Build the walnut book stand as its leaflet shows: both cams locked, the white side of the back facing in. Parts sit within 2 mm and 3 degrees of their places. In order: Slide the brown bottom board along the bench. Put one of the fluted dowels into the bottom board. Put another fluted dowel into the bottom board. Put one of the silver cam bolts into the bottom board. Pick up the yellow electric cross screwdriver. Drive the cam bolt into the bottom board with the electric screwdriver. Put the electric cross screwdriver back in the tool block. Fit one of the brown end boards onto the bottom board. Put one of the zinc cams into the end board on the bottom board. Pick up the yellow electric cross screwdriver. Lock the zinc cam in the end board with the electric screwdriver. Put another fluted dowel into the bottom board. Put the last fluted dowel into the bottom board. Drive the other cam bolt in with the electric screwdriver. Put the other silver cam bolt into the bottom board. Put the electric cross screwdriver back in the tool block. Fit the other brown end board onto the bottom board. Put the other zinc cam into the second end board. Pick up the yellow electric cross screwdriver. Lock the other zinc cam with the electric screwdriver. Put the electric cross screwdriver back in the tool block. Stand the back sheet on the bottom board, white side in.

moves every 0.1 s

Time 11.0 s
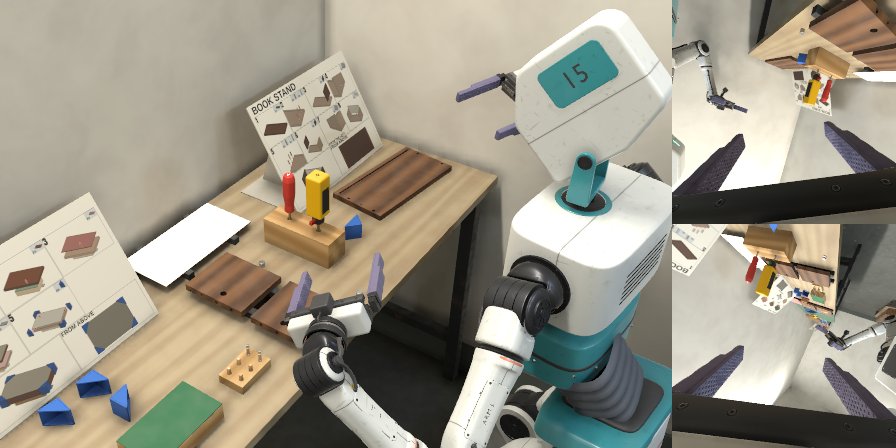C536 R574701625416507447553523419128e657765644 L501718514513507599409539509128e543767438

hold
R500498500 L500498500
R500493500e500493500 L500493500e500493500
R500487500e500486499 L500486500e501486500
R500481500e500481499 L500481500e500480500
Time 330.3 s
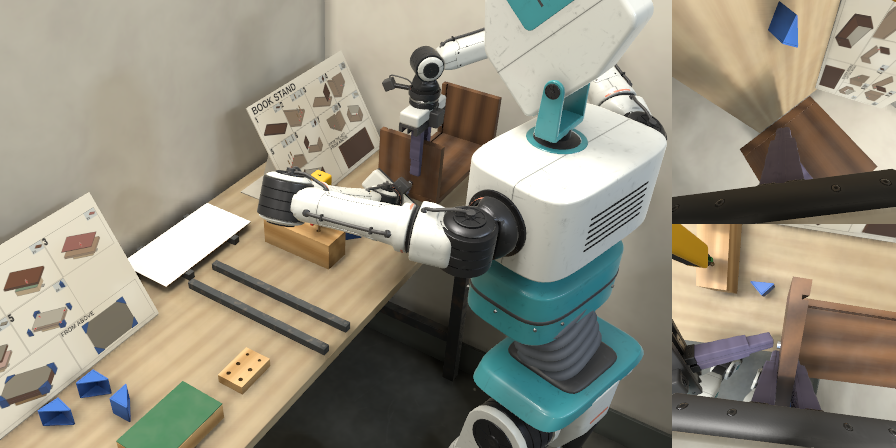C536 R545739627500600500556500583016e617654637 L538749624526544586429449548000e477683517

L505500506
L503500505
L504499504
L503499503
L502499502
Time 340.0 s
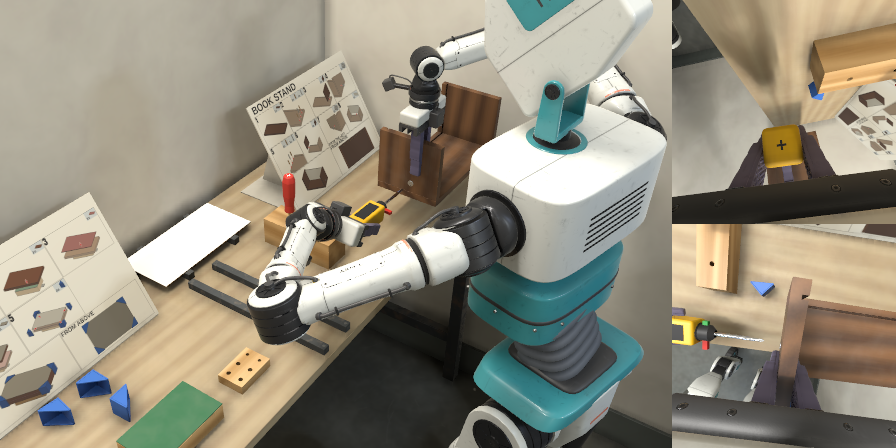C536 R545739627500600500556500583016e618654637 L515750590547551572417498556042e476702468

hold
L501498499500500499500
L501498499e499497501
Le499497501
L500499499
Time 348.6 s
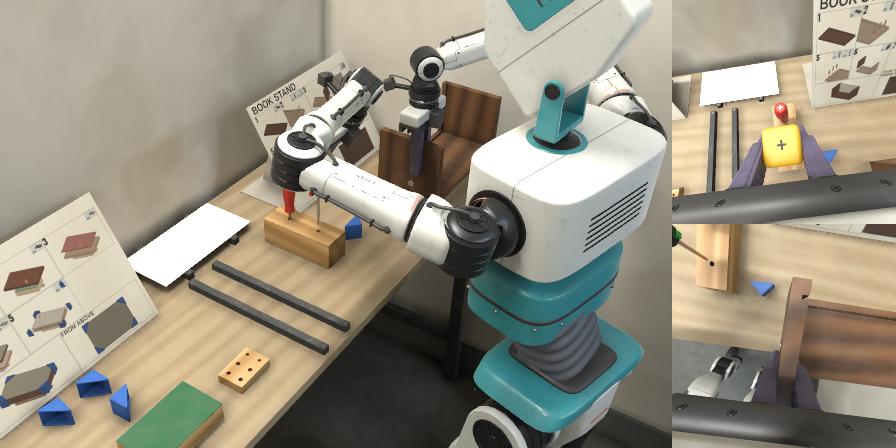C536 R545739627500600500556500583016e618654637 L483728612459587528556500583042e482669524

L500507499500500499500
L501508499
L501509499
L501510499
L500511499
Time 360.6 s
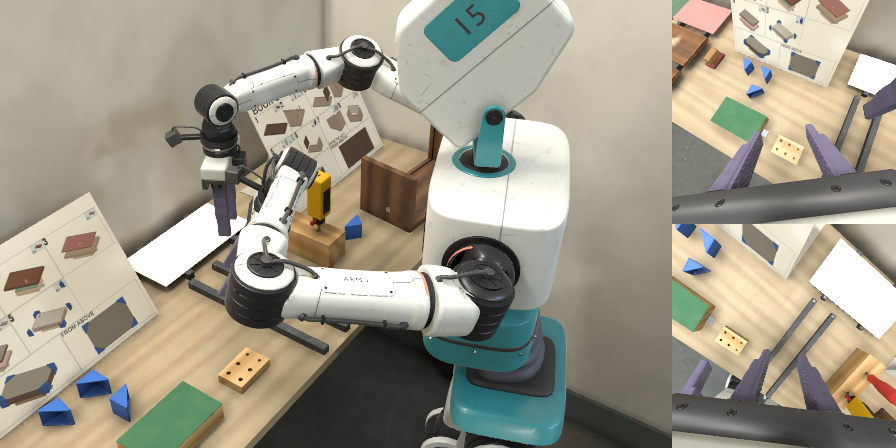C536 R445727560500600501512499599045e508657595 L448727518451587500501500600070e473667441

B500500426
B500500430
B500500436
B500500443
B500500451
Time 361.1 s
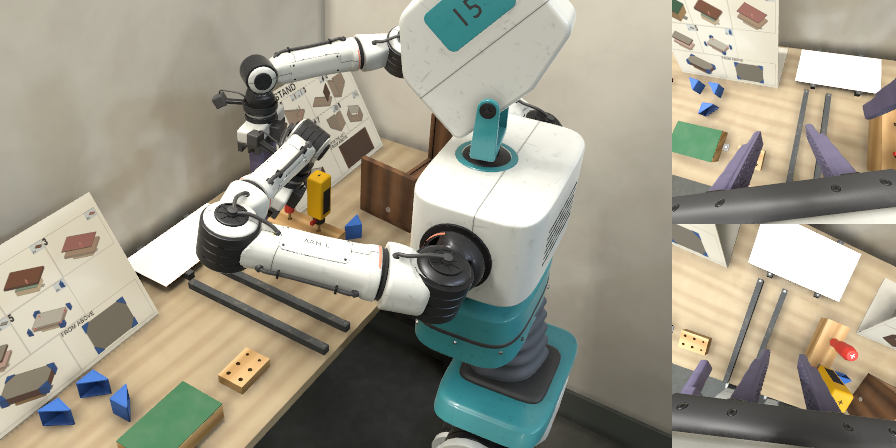C536 R461727590500600501536499593045e532657609 L454727549453587512525500597070e459667469

B500500461
L500500499 B500500472
R499500499 B500500483
R499500498 L499500498
hold
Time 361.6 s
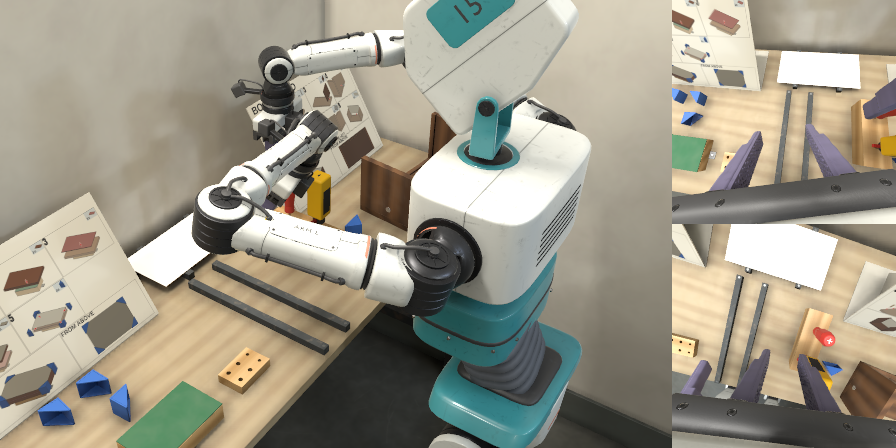C536 R467727598500600501543499590045e541657612 L457727557454587516532500595070e456667480

hold
hold
hold
R491509494506490507540 L489500484
R481518488512480514540 L478500468
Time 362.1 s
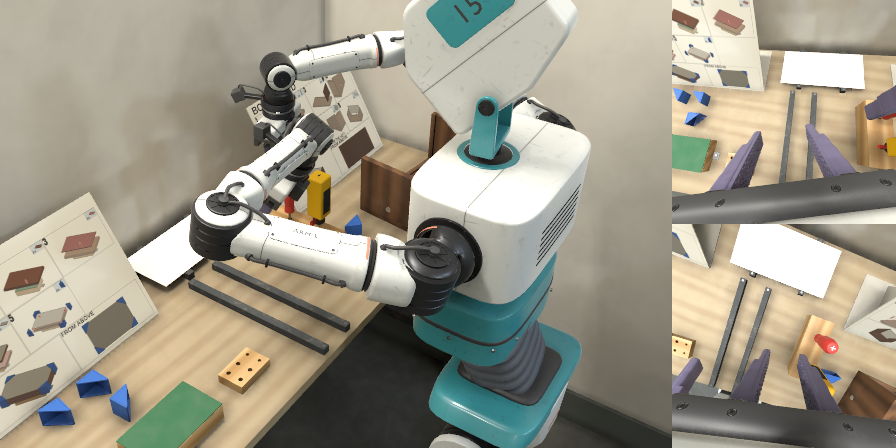C536 R465729596493600507533496594045e541656613 L454727553454587516532500595070e455668476

R478520485515477515540 L473500461
R478519486516477514540 L474500462
R479519488518478513540e494495490 L474500463e503504454
R479519490520479512540e491495485 L476500466e505503458
R479518493521480511540e488498482 L486500478
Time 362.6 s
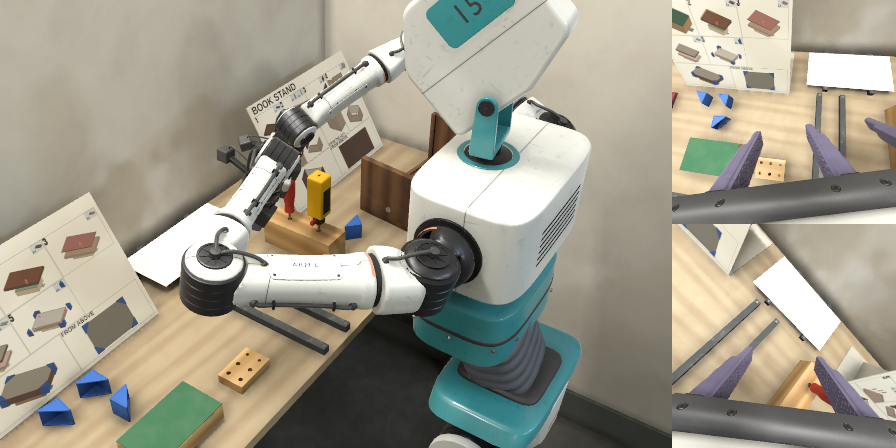C536 R453740589461587529497467594110e539655609 L441727533454587516532500595070e456671450

R479518497522481510528e486502481 L495500493
R480518503523481509500e486505481
R480517507524482509500e486515487
R479516511525483508500e488531499
R479516514525483508500e491541507 L500500500
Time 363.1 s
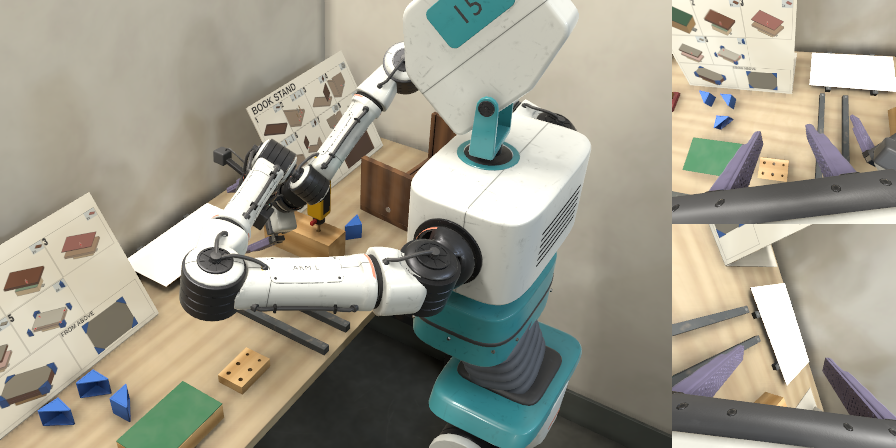C536 R441750592435562545477428565128e531662601 L441727532454587516532500595070e456671448

R480516518526485508500e493545507
R481515520528488507500e494551504
R481515519530490506500e496554500 Le500500500
R483514518528492506500e499551498
R490508512518496504500e501532498
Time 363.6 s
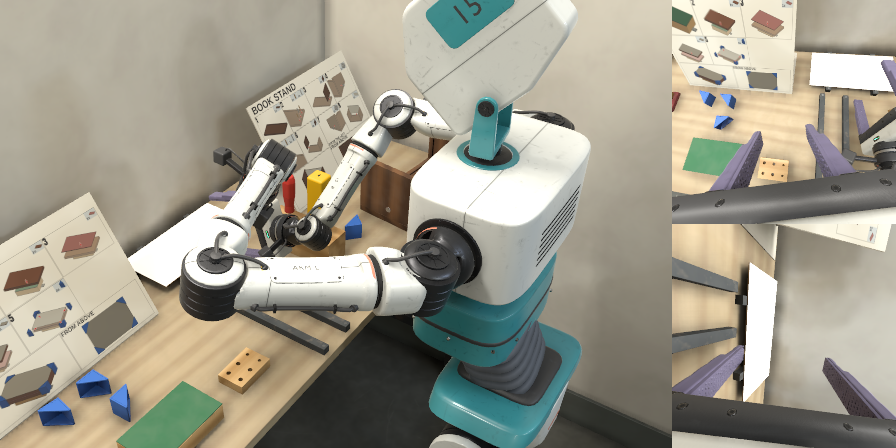C536 R431758600420528553477404517128e529688602 L441727532454587516532500595070e456671448

Re500512498
hold
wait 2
R500500501500500500500
L500500500
hold
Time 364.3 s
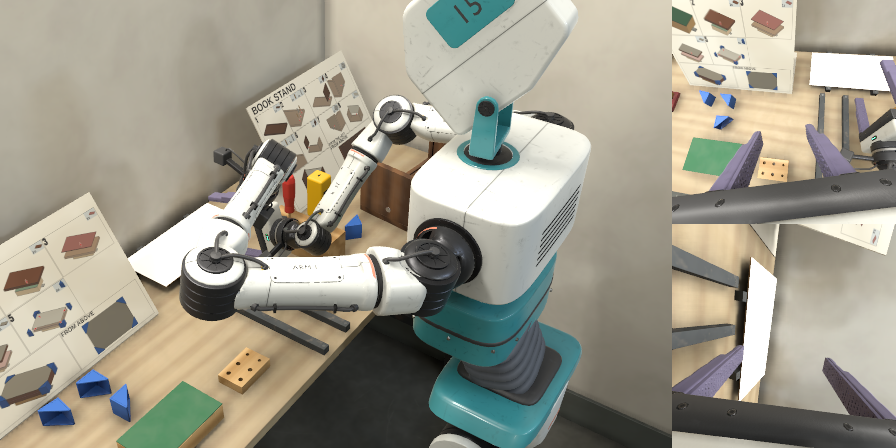C536 R431758601420526553478403514128e529691602 L441727532454587516532500595070e456671448

hold
R492506506e502511501
R485513511e503522499
R485517511e503526497
R488516508e503526496
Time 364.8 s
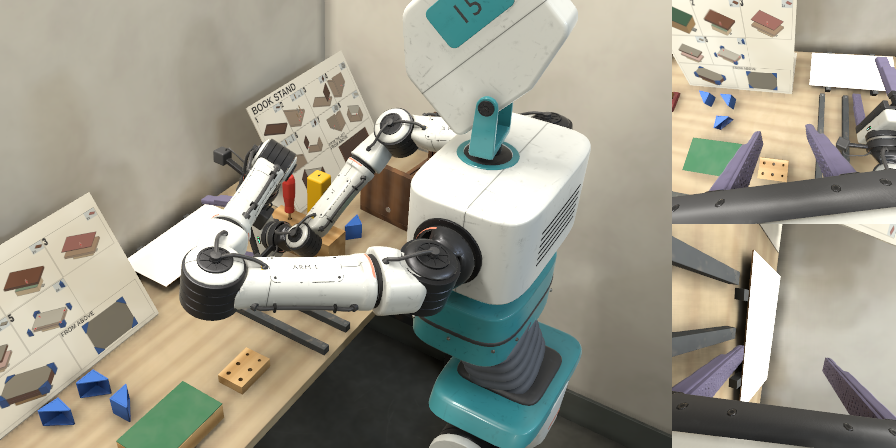C536 R426763605420526554478403514128e530699601 L441727533454587516532500595070e456671448

R489517507e504526495
R489515508e503523493
R488509508
R488503509
R488501509
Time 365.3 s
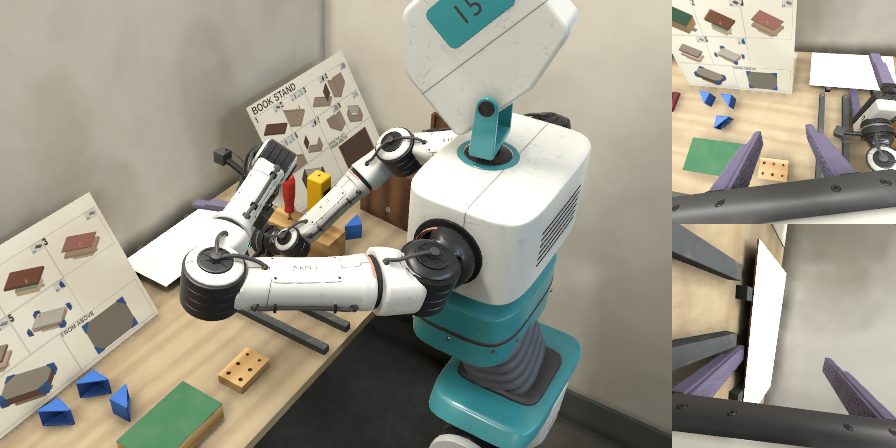C536 R419768609420526554478403514127e531708598 L441727532454587516532500595070e456671448

R488501508499500499460
R492503506496501494460
R498505502493501489460
R501504500494500492500
R502502498497499497460
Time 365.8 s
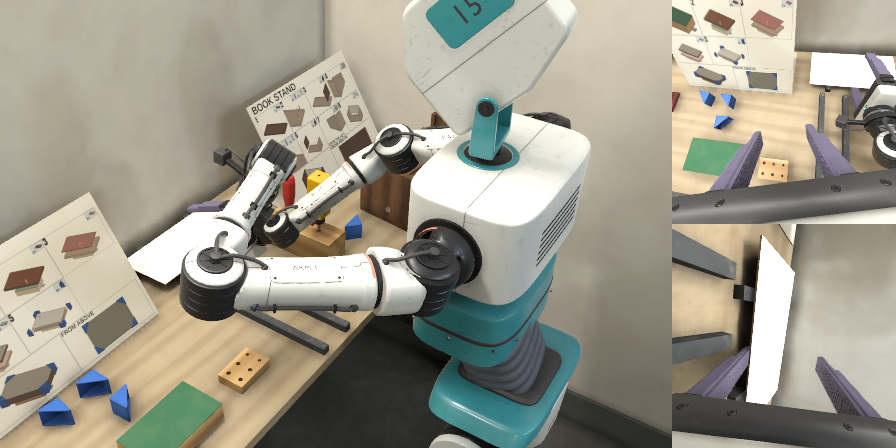C536 R417770611424539551468408522093e530706597 L441727533454587516532500595070e456671448

R500498500500500500460 L500500500
R499499500500500500460
R500500500500500500460
R500499501500500500460
R500500500500500500475
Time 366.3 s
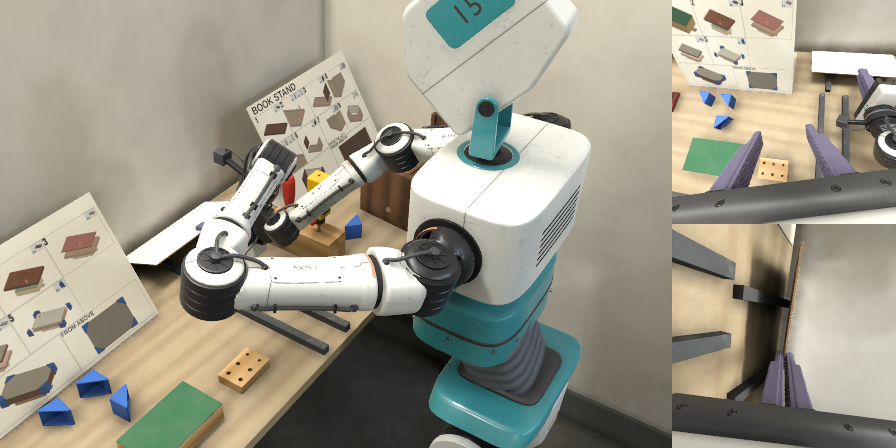C536 R417770611424539551467408522003e530706598 L441727533454587516532500595070e456671448

hold
hold
hold
hold
R500500500
R501499499 L503498501500501500520
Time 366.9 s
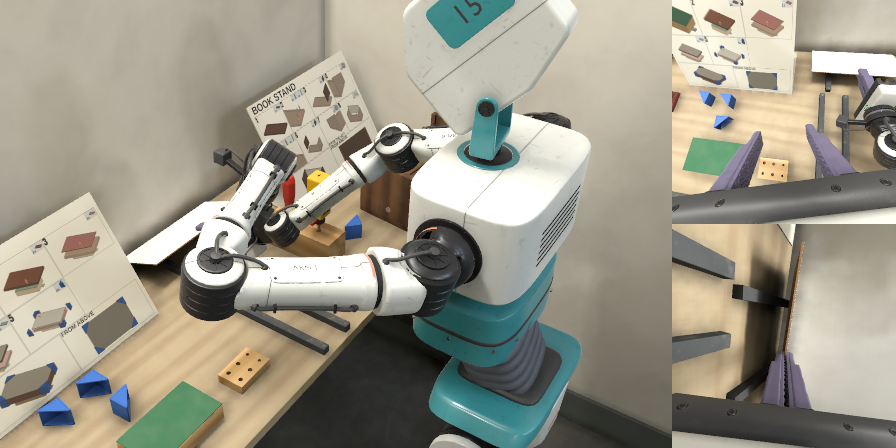C536 R417770611424539551468408522002e530706598 L441727533454587516532500595070e456671448

R506492496 L518487506501507499500
R512483492 L535475511503513497500
R518474488 L543470513504516497500
R522469485e504474519 L543469513504516497500
R521462486e505470518 L543470513503516498500
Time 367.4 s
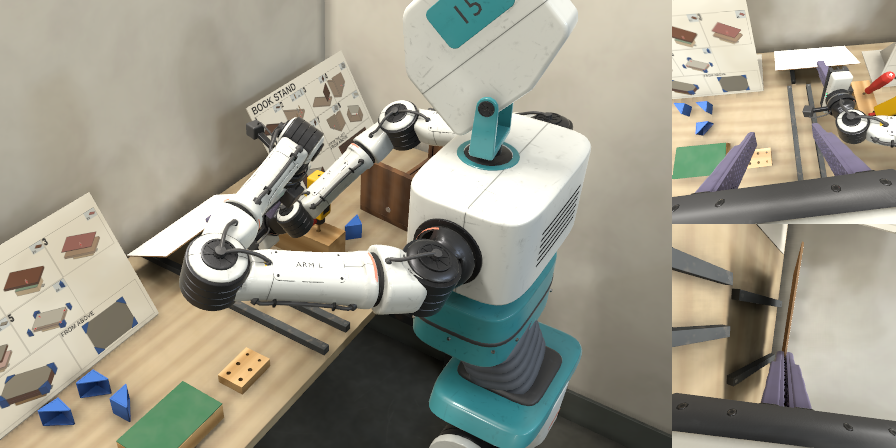C536 R426758605424540551467408522002e532697606 L460713539463587532555493583090e457666448

R518456489e508469518 L543469513504516498500
R513451499497502501500e510468518 L544469514505516498500
R510449509493503503500e513468519 L544469513505516499500e500492504
R512450516490505503500 L543469514505516499500e504484508
R516452519487507504500 L543470515505517500500
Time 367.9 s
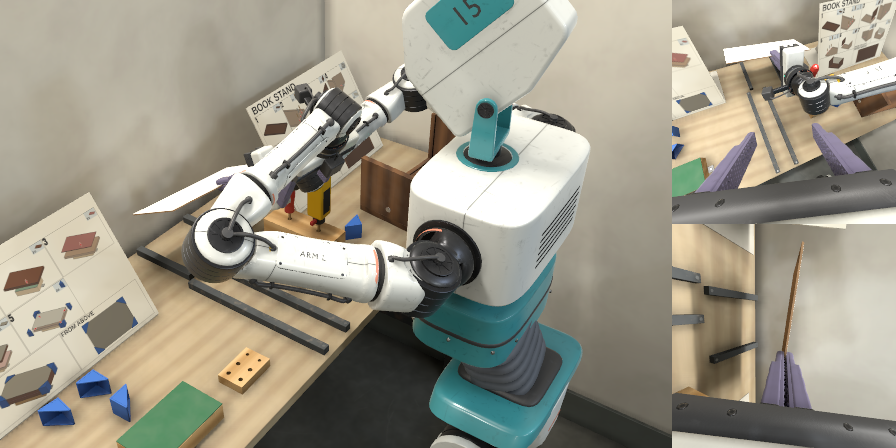C536 R433732608425544550471411535002e538680617 L484696546477584549577486562090e459658453

R523455520484509505500 L543471519507517501500
R531462520482510504500 L543476524508518501500
R536466519481511505500 L539481532509519501500
R540470519480512505500 L535489539510520502500
R543473519479513505500e540490522 L529498544511520502500e496509527
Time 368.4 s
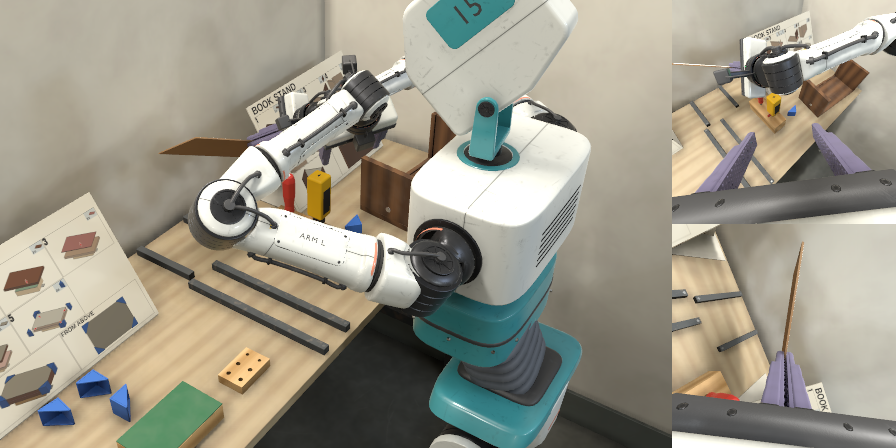C536 R452713618431556546488428569002e556671631 L505686564494574567594482528090e459654464

R545475519479515505500e540490519 L523504547511519502500e496514527
R545479521478518504500e538494516 L518509548511517503500
R544483524476520504500e537497513 L514513548511516503500
R541487525476522504500 L513514549511515504500
R539491526476523504500 L513514548512514504500
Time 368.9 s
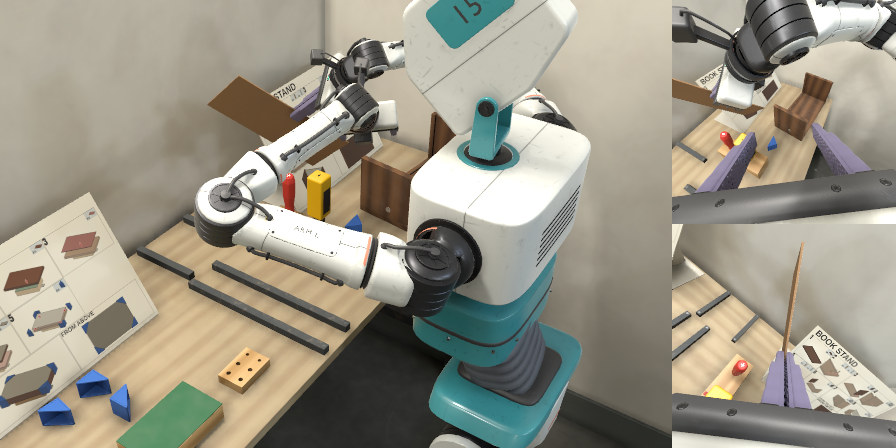C536 R476703630442571541522465591002e577668640 L514691590513560579599486494090e457664480

R536494527476524504500 L512513548513514504500
R532497527476524503500 L512513548513514505500
R530499526477524502500 L512513548514513505500e505526526
R529500526478525502500 L511513544513511505500e506523523
R528501526479526502500 L506509526508506503500e505515515
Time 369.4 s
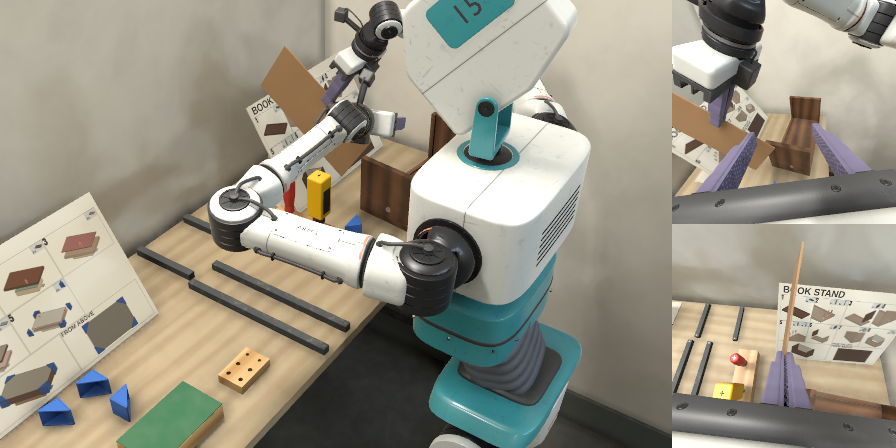C536 R493702645456585529563506577002e590671643 L521698615529544585595499469090e459678495

R528501526481527501500 L501504509503502501500e501507504
R527501525482528499500 Le500502500
R527501526483529498500
R528501527484529498500e505498500
R528500526485529498500e504496500
